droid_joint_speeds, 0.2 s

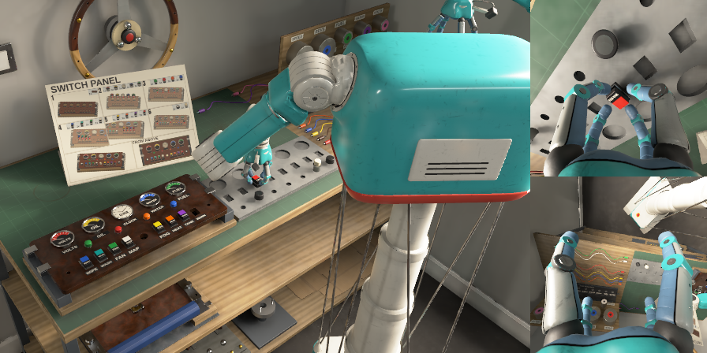R joints 79 47 -46 111 99 -112 -8, 387 -160 474, 0 0 -100, 0 100 0, 126, tips 0 -73 123, 72 0 123, 0 72 123, -72 0 123. L joints 9 41 -31 96 40 -83 -24, 350 346 40, 0 0 -100, -58 81 0, 35, tips 0 24 123, 24 0 123, 0 -24 123, -24 0 123. Torso joints 680. Base. Camera -996 509 1111, 78 -11 -62, -9 -99 6

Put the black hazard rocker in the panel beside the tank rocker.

[0.00, 0.00, 0.00, 0.00, 0.00, 0.00, 0.00, 0.00, 0.000, 0.000, 0.000, 0.000, 0.000, 0.000, 0.000, 0.000, 0.000, 0.000, 0.000, 0.000, 0.00, 0.00, 0.00, -0.02, 0.00, 0.02, -0.02, 0.79, 0.000, -0.026, -0.007, -0.024, 0.000, -0.001, 0.000, 0.019, -0.001, 0.019, 0.000, -0.001, 0.000, 0.000, 0.000, 0.00]
